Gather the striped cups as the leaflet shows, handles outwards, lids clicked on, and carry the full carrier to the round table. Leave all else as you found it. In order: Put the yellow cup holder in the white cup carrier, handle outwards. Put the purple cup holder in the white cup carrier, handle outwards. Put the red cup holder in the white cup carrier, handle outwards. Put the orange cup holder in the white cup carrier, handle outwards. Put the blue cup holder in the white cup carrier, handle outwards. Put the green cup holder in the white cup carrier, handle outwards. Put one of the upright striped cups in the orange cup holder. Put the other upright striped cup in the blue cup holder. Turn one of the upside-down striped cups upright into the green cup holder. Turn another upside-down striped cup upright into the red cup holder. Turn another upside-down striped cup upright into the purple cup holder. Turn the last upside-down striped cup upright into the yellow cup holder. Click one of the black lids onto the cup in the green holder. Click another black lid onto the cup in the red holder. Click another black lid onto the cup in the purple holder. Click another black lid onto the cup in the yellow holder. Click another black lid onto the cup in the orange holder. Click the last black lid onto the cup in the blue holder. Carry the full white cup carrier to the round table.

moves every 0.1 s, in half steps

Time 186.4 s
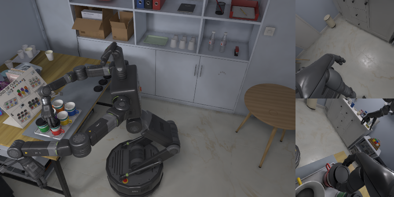C541 R337803535499600500522500402056t515511624i523577625m506587626r490543556l478542551e377758618 L353789415475596507415474545093t515507624i524399626m506399626r490459566l478461559e421737434

Ri500494499
hold
Rt501519498i499495499m500485497
R502504501t500509500i499498500m500493499
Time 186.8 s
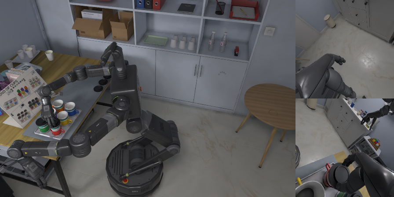C541 R337803535499600500522500402056t515511624i524577625m507586626r490543556l478542551e377758618 L353789415475596507415474545093t515507624i524399626m506399626r490459566l478461559e421737434

R502516501t501500500i500500501m500501500e501502498
R503518503t500499500i500501500
Rt500499500i500501500m500502500
R501488503t500498500i500502500m500503500
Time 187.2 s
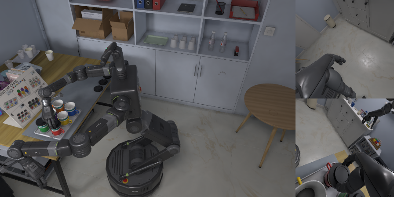C541 R337806535499600500522500402059t515509624i523579625m507587626r490543556l478542551e377759619 L353789415475596507415474545093t515507624i524399626m506399626r490459566l478461559e421737434

R504470502t500497500i500503500m500504500
R511462522t500493500i500512500m500507500r500498504l500500502
R524466553m500504499r500499504l500498505
R534478585m500501499r500497504l500499503
